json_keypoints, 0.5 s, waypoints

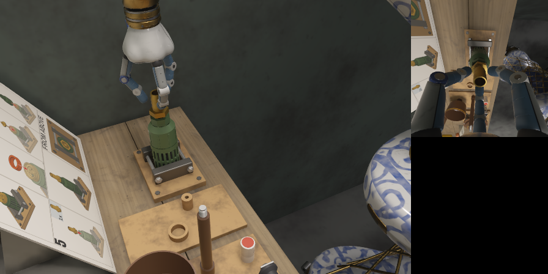R 584 -227 205, -1 -1 -100, -97 26 0, 35, tips 0 -25 147, 22 13 147, -22 13 147. Base. Camera 593 382 580, -13 -77 -63, -98 20 -5
{"arm": {"points": [585.0, -225.7, 324.7, 610.9, -234.0, 204.7, 557.7, -219.7, 204.8], "thumb": [0.0, -25.3, 146.9], "index": [22.4, 13.1, 146.9], "middle": [-22.0, 12.6, 146.7]}, "base": [0.0, 0.0, 0.000]}

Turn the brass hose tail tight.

{"arm": {"points": [584.9, -224.9, 323.8, 596.9, -229.2, 203.7, 571.6, -222.4, 203.8], "thumb": [0.0, -13.9, 146.9], "index": [13.5, 7.9, 147.0], "middle": [-13.6, 7.8, 146.7]}, "base": [0.1, -0.1, 0.000]}
